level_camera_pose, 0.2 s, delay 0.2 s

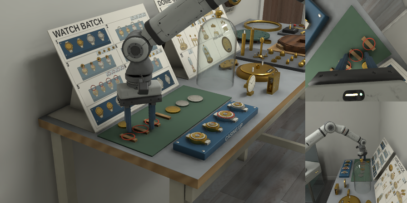R -37 543 1041, 1 100 0, -97 1 -25, 52. Camera 565, 0 41 91, 100 1 0
R491636510501600500403501475052

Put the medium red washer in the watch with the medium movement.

R491636510501600500403501475043
